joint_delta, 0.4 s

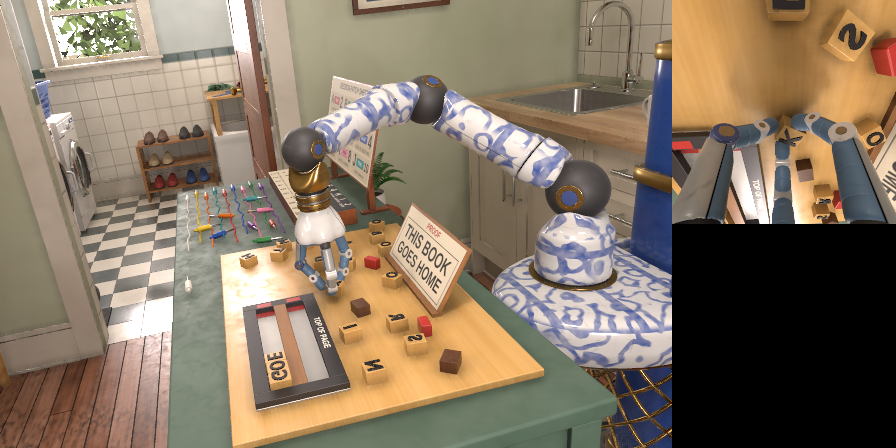R joints 49 59 80 91 -55 84 -114, 518 -22 34, -6 3 -100, -87 49 7, 21, tips 0 -16 145, 18 8 146, -18 8 146. Torso joints 413. Base. Camera 645 862 480, -16 -92 -35, -97 21 -11

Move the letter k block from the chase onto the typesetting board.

R500500500500500500500514t500489502i505506501m494506501 B500500500
